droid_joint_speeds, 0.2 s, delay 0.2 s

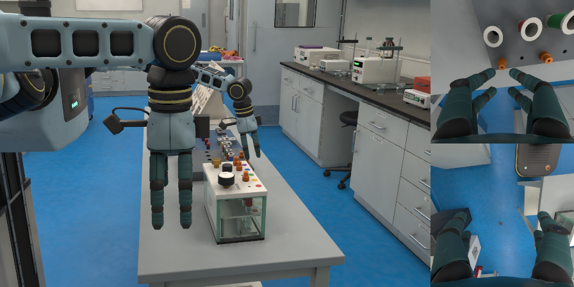R joints 23 109 -15 124 -71 88 117, 350 -383 279, 0 0 -100, 0 100 0, 112, tips 19 -66 131, 19 66 131, -19 66 131, -19 -66 131. L joints 82 52 -99 76 85 -62 -69, 583 337 83, 21 -2 -98, 9 100 0, 21, tips 18 19 131, 19 -18 131, -19 -18 131, -19 18 131. Torso joints 729. Base. Camera 375 -918 540, 6 95 -32, 100 -7 0

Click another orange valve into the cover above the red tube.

[0.00, 0.00, 0.00, 0.00, 0.00, 0.00, 0.00, 0.00, 0.000, 0.000, 0.000, 0.000, 0.000, 0.000, 0.000, 0.000, 0.000, 0.000, 0.000, 0.000, 0.00, 0.00, 0.00, 0.01, -0.01, -0.01, 0.02, 0.82, 0.000, 0.000, 0.000, 0.000, 0.000, 0.000, 0.000, 0.000, 0.000, 0.000, 0.000, 0.000, 0.000, 0.000, 0.000, 0.00]
